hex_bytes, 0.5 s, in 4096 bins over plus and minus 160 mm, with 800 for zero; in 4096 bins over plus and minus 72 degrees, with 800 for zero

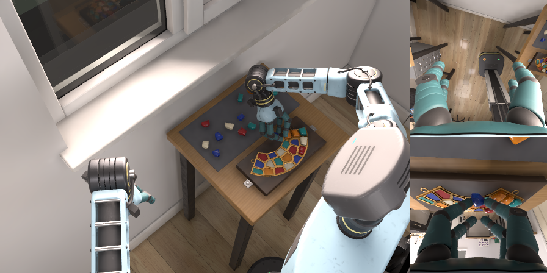R 262 1299 739, 39 83 -39, 71 0 70, 17, tips 18 -16 131, 19 17 131, -19 12 129, -19 -11 129. L -157 977 341, 0 100 0, 58 0 81, 112, tips 19 66 131, 19 -66 131, -19 -66 131, -19 66 131. Base. Camera 1366, 2 87 49, 100 -2 0

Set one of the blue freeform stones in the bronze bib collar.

6467FE92D5B98044AEFB28008008008008008008008008008008008008027FC801800800800000800800800800800800800800800800800800800800800
